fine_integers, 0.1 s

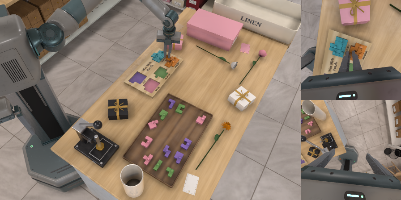R 520 1 402, 0 0 -100, 0 -100 0, 128. L 126 815 60, 0 0 -100, 55 83 0, 12. Base. Camera 1048 244 1142, -51 25 -82, 45 89 0
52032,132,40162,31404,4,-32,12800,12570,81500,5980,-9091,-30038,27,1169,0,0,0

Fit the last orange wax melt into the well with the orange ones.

52004,135,40167,31416,11,-11,12800,12528,81557,5351,-9093,-30040,30,680,-8,4,-2
